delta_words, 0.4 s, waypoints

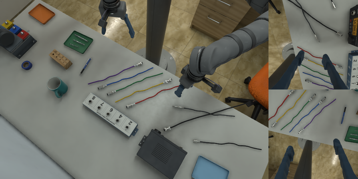R -109 626 511, 0 100 0, -98 0 18, 124. L 189 700 253, -1 100 0, -77 -1 -63, 58. Camera 897, -5 94 34, 100 5 0

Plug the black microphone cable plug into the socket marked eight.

R right 0 tipaway 0 L right 6 down 65 near 89 tipnear 1 ccw 36 tipleft 1 close 22
